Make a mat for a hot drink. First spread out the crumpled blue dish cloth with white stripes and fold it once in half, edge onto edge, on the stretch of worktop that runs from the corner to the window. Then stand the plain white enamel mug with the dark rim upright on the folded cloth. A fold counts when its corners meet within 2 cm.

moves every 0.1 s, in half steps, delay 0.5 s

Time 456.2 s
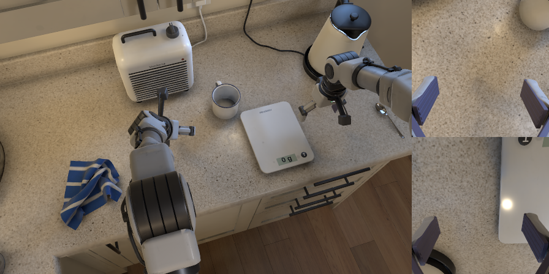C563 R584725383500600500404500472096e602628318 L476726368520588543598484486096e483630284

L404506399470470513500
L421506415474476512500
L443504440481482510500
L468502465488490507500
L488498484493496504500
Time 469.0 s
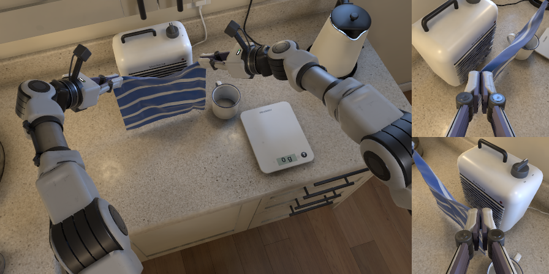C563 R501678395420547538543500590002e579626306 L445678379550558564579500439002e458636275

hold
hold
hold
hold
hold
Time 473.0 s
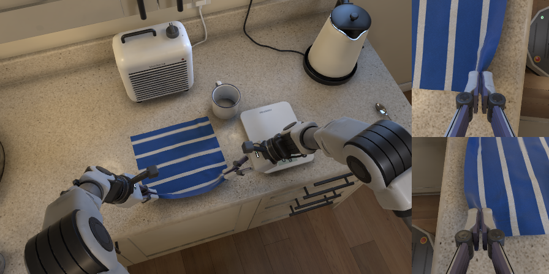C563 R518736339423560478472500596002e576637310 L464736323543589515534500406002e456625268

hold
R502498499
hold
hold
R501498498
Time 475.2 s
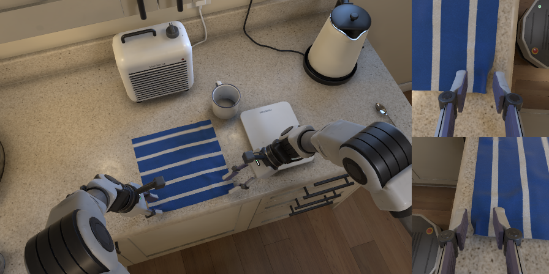C563 R519737334427562470462500592032e575638310 L465737318539591513532500405031e457623267

R486498552503512497500 L486498552503504497500
R496494522 L494494521
hold
R503498497
L502500499
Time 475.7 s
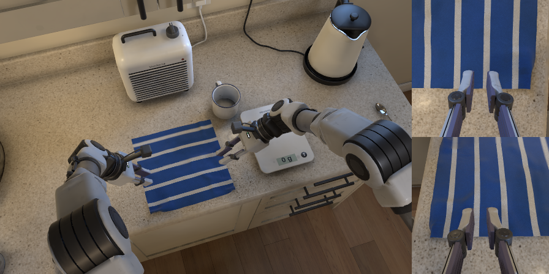C563 R513732354428566478471501596016e577641312 L458731338544589512527499404016e460631274

hold
hold
L502498499
L502498499
R502498499
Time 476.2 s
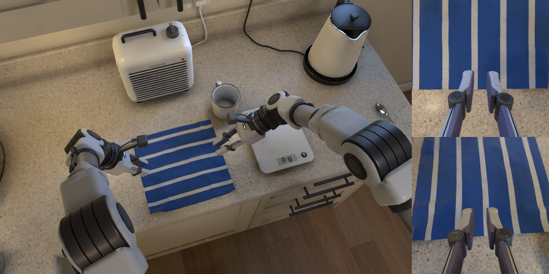C563 R511731359428567481475500597016e578644314 L456731343545588512526500404016e460638277

hold
hold
hold
R503504497 L502504499
R503514497 L503514497
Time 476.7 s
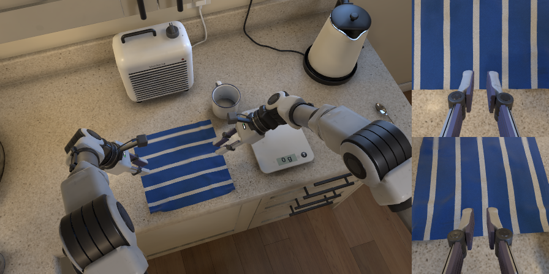C563 R511731359428567481475500597016e578644314 L456731344545588512526500404016e460638277

R505526497 L503526497
R504536499 L502534499
R502538499 L502536499
R502532499 L503534497
R503522497 L503524497
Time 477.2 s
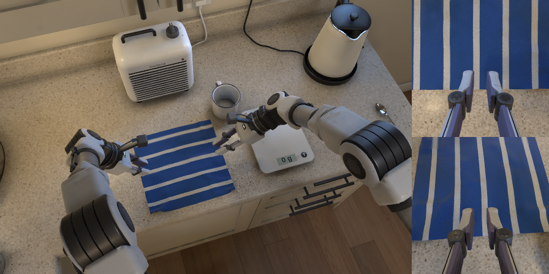C563 R511732360428567481475500597016e578645314 L456732344545588512526500404016e460639278

R503512495 L503512497
R503506497 L503504497
R503504497
hold
hold
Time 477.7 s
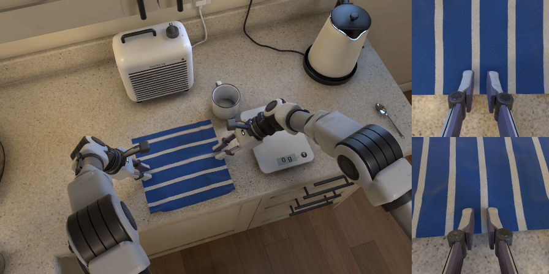C563 R511742360428567481475500597016e578652316 L456742343545588512526500403016e460645280

hold
R502504499500500500497 L502504499500500500496
hold
R503504497500498500496 L502504499500498500494
L502504499498496499500
R501504496499498498495 L502504499498496499495
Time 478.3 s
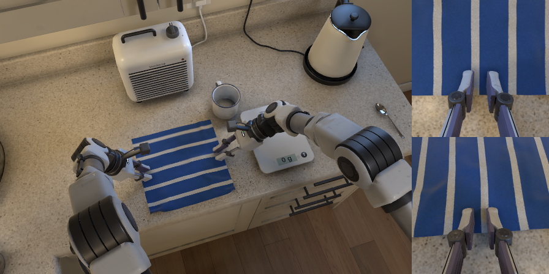C563 R512742360428567482475500597016e578654316 L456742343545588513526500404016e460646280

R501504496499496498500 L503504497500496500500
R501504496500496500500 L503504497500496500500
R501502496500496500500 L503502497500496500500
R501502496500496500500 L502502499500496500500
R501496496500496500500 L502496499
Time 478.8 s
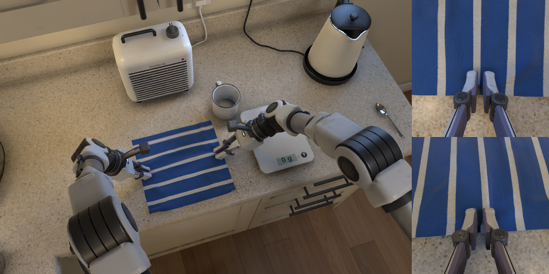C563 R512742360428567481474500597005e579654317 L456742344545588513528500404004e460646280

R503490497500496500500 L503490497498498499500
R503486497 L502486499500498500500
R503484497 L503484497
hold
L503494497
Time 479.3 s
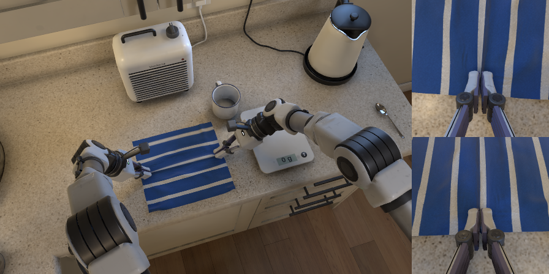C563 R512742360429567478471500596002e579656317 L456742344545588515531500405002e460645279

hold
hold
hold
hold
R503496495 L503496497
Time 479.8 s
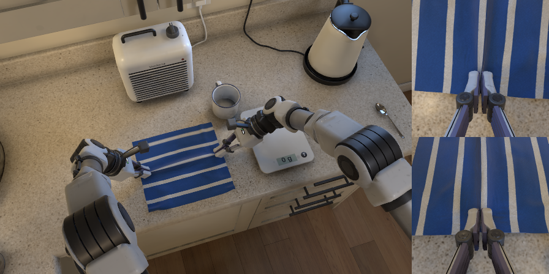C563 R512740359429567477470500595002e579654317 L456740343545588516532500405002e459643279

R503496495 L503494495
hold
hold
hold
R506488493 L503488495
R507474489499502502500 L505476489
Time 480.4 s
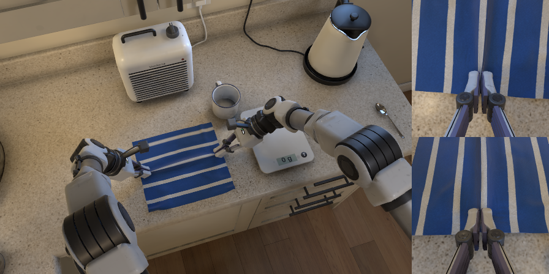C563 R512740359429567477470500595002e579654316 L456740343545588515532500405002e459643279

R509456482 L507456481499504502500
R510442476499504504500 L510442476500506500500
R512434470498504506500 L512434470498506499500
R513434466498502506500 L513434464
R515436458496498507500 L515434458
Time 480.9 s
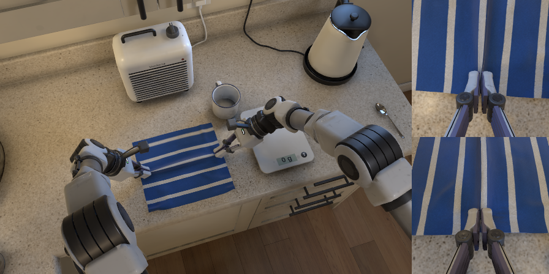C563 R512739359429567477470500595002e579652316 L456739343545588515532500405002e459642278

R519438451496496509500 L516436453
R519442449497494510500 L518440447500500500500
R517444449497494510500 L517444449
R515456458496494507500 L515456458498498499500
R511474472497496505500 L509472473
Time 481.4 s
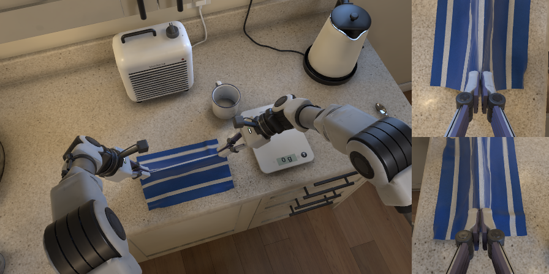C563 R514727354426564479473500596002e578636311 L458727338545588514529500404002e459628272

R507494489 L504492491
R501508504 L501508504
R498524516501500498500 L498524516
R493534525501502496500 L495534526
R491538535502504494500 L493540535502498501500
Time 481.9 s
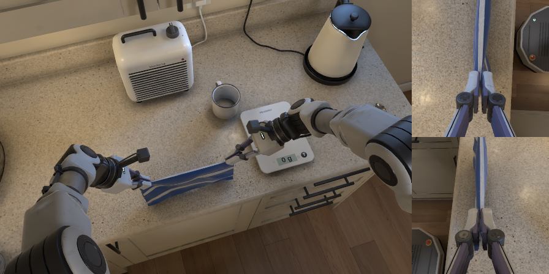C563 R518710341422558476470499595002e579621303 L462710324545588515530501405002e458612258

R489540541502504492500 L489540541502496501500
R488542546502506492500 L488540545
R487542548504506493500 L487542548501496502500
R488544546504506493500 L488546546
R489546543504506493500 L490548545502496501500
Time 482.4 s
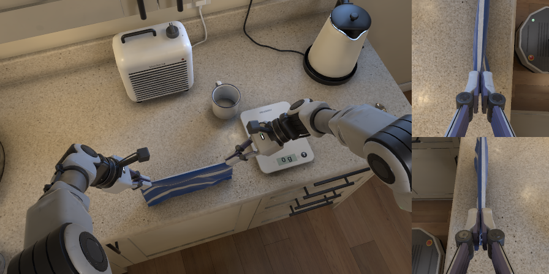C563 R518713342422557475469500595002e579625305 L462713325545588514530499405002e458615262

R489548543504506493500 L491548543
R489546541502506492500 L489544541502496501500
R491540535502506494500 L491540535
R492532529503506497506 L492534529502498501510
R494524523503504497500 L496524524502498501506
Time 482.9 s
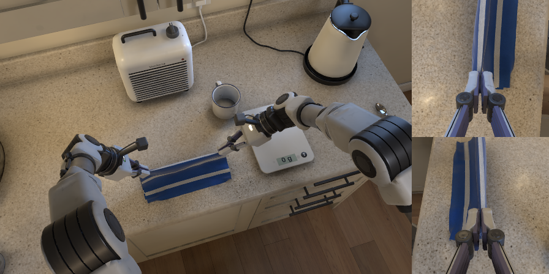C563 R513726355426563479473501596002e579638312 L458726339545588515532500405002e459629273

R497518518503502497516 L497516518502496501516
R500508508 L499508510
R501502502500498500513 L499502504499496502522
R502496499 L502496499499496502500
R505490497500496500500 L503490497500496500500
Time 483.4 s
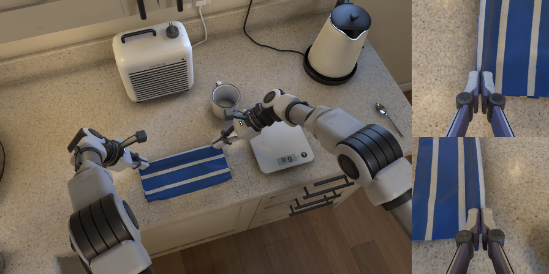C563 R510737365429568482477501597002e579655317 L455737349545588516534500406002e461647281

R503476497502496501500 L503476497500496500500
R503466497502496501500 L503464497500496500500
R503462495 L502462499502496501500
R503468497500498500500 L503468497
R503480497 L503480497
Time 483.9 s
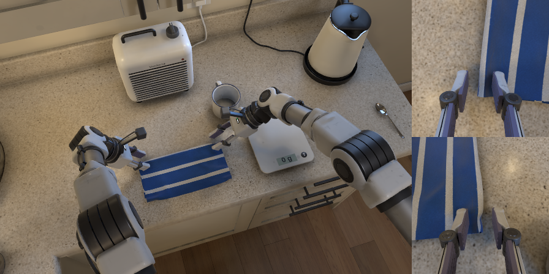C563 R509740369430569483477501597029e580661318 L454740353544588517537500407030e461652282

hold
hold
hold
R518492494500498500500 L514492502501496498507
R537484491501496498500 L528484505501492496517
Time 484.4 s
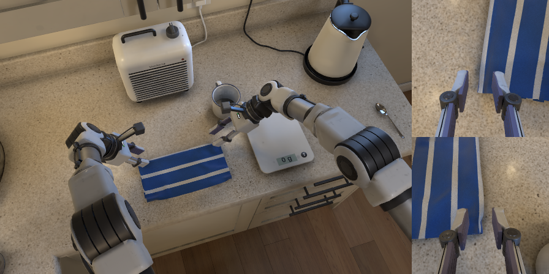C563 R509733369431570481474500597029e579657317 L454733353543588519540501408030e461645280

R565472488501494496500 L546474512503488495500
R587462483501492496500 L564466517506482493515
R602456481501490496500 L575460522506478491500
R608454481502488494500 L578458524507476489511
R610454483502486492500 L581464531507476489500
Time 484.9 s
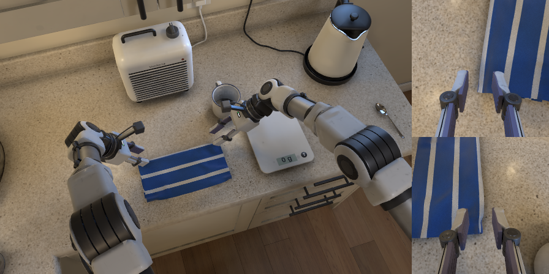C563 R510732369431570481473500596030e580655317 L454732353544588520541500409030e462644280

R612456484502484492500 L583474540507474489510
R616458483503482490500 L587486554509470490500
R620458484503482490500 L590494567510468492510
R621458486503480490500 L592502574510466492500
R621458486505480489500 L594506576510464492509
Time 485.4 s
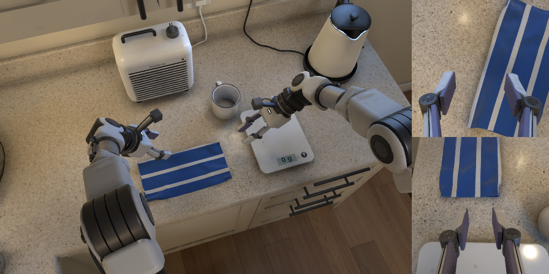C563 R532723365435572478467499594029e590636317 L470724358545584531555501417068e470633280

R615460486505480489500 L591508573510466492500
R605462486503482490500 L582506567510470494500
R577472489502486492500 L559502550508476494500
R551480493502490494500 L539502533505484495500
R524490494 L517500515505492497500
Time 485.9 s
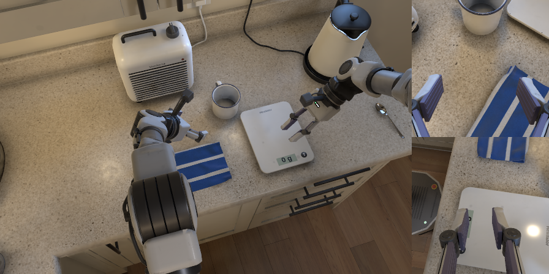C563 R559713362442577472455499589029e609621316 L491721372541578547574501433088e488631286

hold
hold
L499498496500500500500
hold
hold
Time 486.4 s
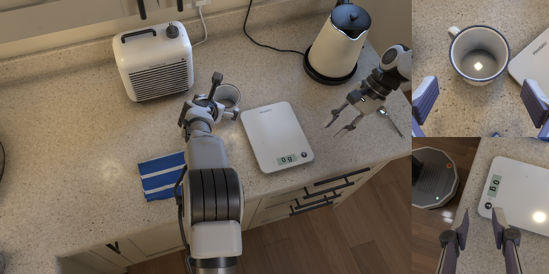C563 R586704359452581467442499581029e626614313 L512723390530573562590500456096e504638291

hold
hold
R497498497 L495498495
R493498496 L494500492
hold
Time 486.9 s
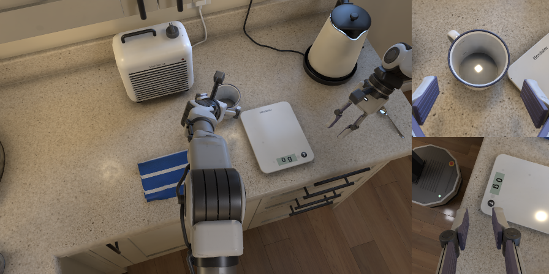C563 R587703359453582466441500581029e626614313 L513723391530572563590500457096e505639291

R497498497
L497498495
hold
hold
L502504501
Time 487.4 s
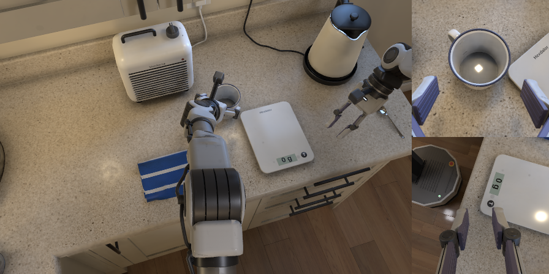C563 R587703359453582466441500581029e626614313 L512723391530572563590500457096e504639291

L505510505
L509520515
L513530522
L514534526
L514534526
L514532524
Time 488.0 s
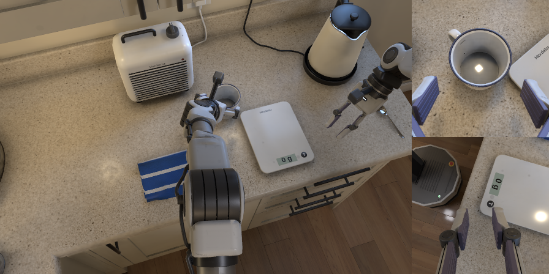C563 R586703359453582466441500581030e626614313 L512724391530572563590500457096e504640291

L513528520502500501494
L509520513
L505510505502498499486
L500502500502496499500
L499500496500496500492
